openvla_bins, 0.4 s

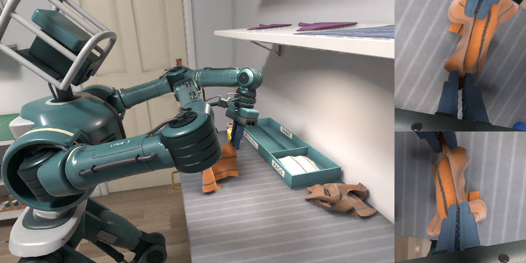R 43 55 795, 34 80 50, 42 34 -84, 2. L 124 35 828, -18 95 27, -42 -32 85, 7. Base. Camera 498, -7 -92 -39

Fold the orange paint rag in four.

128 128 128 128 128 128 40 128 128 128 128 128 128 10 128 128 128
